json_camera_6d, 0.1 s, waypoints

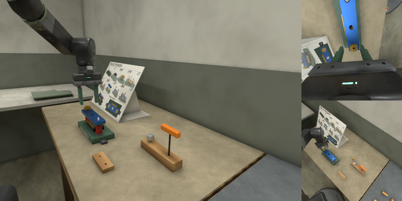R -271 1 759, -2 96 28, -84 13 -53, 52. Base. Camera 342, 2 -96 -28
{"arm": {"position": [-0.271, 0.001, 0.759], "rotation": [0.543, 0.248, -0.802, -0.839, 0.133, -0.527], "gripper": 0.052}, "base": [0.000, 0.000, 0.000]}

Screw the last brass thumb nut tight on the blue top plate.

{"arm": {"position": [-0.250, -0.005, 0.747], "rotation": [0.659, 0.223, -0.719, -0.752, 0.166, -0.638], "gripper": 0.052}, "base": [0.000, 0.000, -0.001]}
